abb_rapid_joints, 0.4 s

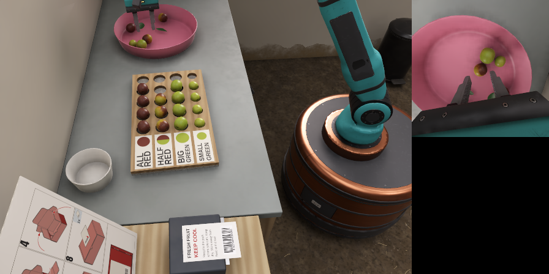R joints 11 28 71 0 81 65, 914 -163 72, 0 0 -100, 97 24 0, 43. Camera 703 902 721, -1 -64 -77, -100 1 0
MoveAbsJ [10.8,27.8,71.5,0.0,80.7,65.3], vmax, fine, tool0;
g_MoveTo 42.8;

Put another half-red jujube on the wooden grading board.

MoveAbsJ [10.7,27.7,71.5,0.0,80.7,65.5], vmax, fine, tool0;
